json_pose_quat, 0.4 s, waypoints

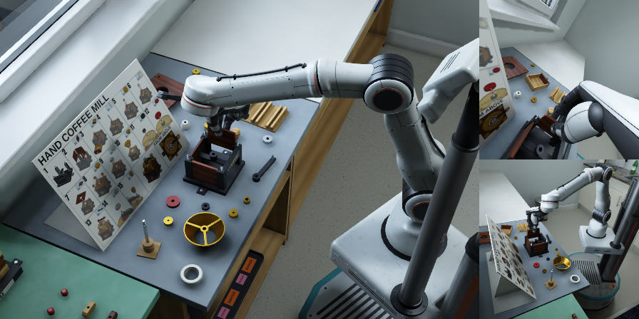R 567 241 130, 4 -4 -100, 48 -87 5, 2, tips 22 55 177, 34 79 178, 9 77 178, -14 61 80, -31 60 72. Base. Camera -440 980 1389, 52 -42 -74, -63 -78 -1
{"arm": {"position": [0.567, 0.241, 0.130], "rotation": [0.023, 0.968, 0.250, 0.013], "gripper": 0.002, "thumb": [0.022, 0.055, 0.177], "index": [0.034, 0.079, 0.178], "middle": [0.009, 0.077, 0.178], "ring": [-0.014, 0.061, 0.080], "little": [-0.031, 0.060, 0.072]}, "base": [0.000, 0.000, 0.000]}

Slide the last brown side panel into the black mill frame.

{"arm": {"position": [0.568, 0.241, 0.094], "gripper": 0.000, "thumb": [0.022, 0.068, 0.173], "index": [0.033, 0.074, 0.176], "middle": [0.009, 0.070, 0.174], "ring": [-0.015, 0.061, 0.080], "little": [-0.031, 0.059, 0.072]}}
